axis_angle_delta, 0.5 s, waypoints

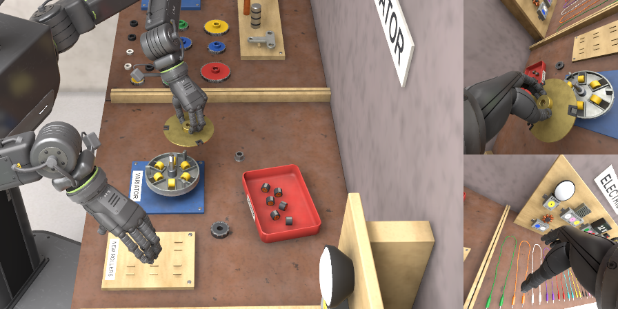R 561 -307 342, 0 0 -100, 100 0 0, 81, tips 13 -10 103, 18 89 104, 3 90 105, -11 90 102, -24 88 86. L 435 173 153, 0 1 -100, -92 38 1, 25, tips 12 -20 104, 20 -57 105, 6 -59 105, -8 -36 47, -18 -35 43. Base. Camera 979 -905 1235, -27 66 -70, 92 39 1

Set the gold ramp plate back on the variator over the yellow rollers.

right position: 0.0 -0.1 0.0; rotation: 0.84 -0.49 0.24 0.1
left position: -1.2 -6.9 -1.5; rotation: -0.73 0.03 0.68 1.0; gripper: 1.0; thumb: 0.1 -1.6 -0.4; index: -0.1 0.7 -0.1; middle: 0.0 0.9 -0.4; ring: 0.0 0.0 0.0; little: 0.0 0.0 0.0
base: 0.0 0.0 0.0
